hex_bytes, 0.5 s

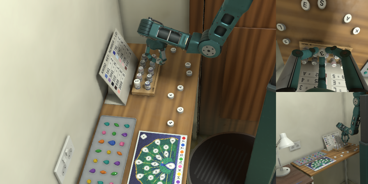R -11 1157 1253, 0 100 1, -55 1 -84, 22, tips 0 -20 152, 17 10 152, -17 10 152. Base. Camera 1258, -7 74 67, 100 9 0

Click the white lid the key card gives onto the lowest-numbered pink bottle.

5D4BE47E87FC7F0839F30800800800800800800800800800800800800
